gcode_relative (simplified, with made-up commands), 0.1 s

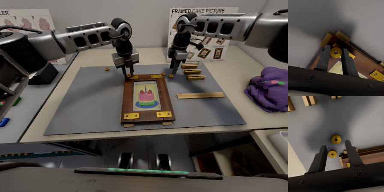R 558 -142 70, 0 0 -100, -100 -9 0, 40. L 509 99 63, 0 0 -100, 46 -89 0, 25. Base. Head 2 53. Camera 114 3 405, 60 2 -80, 4 -100 0

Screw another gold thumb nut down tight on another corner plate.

T2 G91 G1 X0.2 Y-0.7 Z0.0 A0.0 B0.0 C-2.8 S0.0
